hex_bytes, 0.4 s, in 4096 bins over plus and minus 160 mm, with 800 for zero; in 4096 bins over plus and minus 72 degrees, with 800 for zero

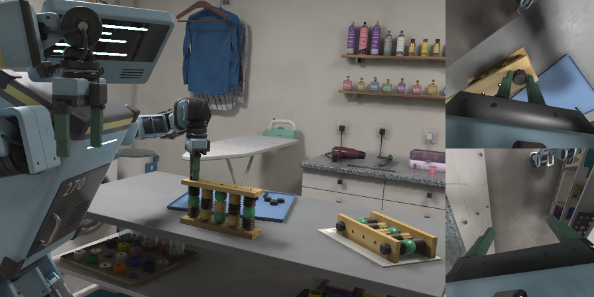R -252 145 899, 0 100 0, 22 0 97, 110. L -77 336 1584, 0 100 0, -28 0 96, 29. Base. Camera 1338, 1 15 99, 100 -4 0

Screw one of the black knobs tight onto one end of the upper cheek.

8008008008008008000008008008008007FD860DE2800800800
